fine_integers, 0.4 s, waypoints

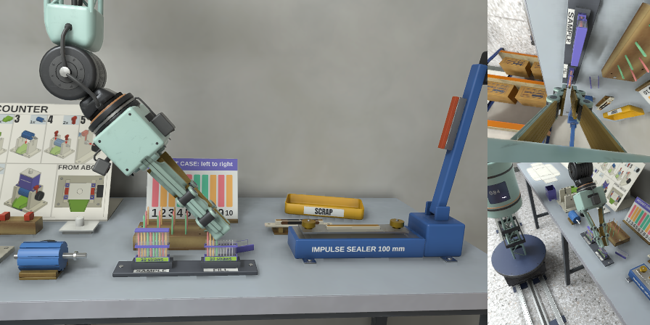R 720 354 88, 67 -1 -74, 1 100 -1, 12. Camera 698 -339 332, 10 98 -19, 100 -9 3
72047,35373,8839,36,24046,-105,1199

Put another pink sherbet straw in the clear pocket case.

71472,36693,11187,155,24085,203,701
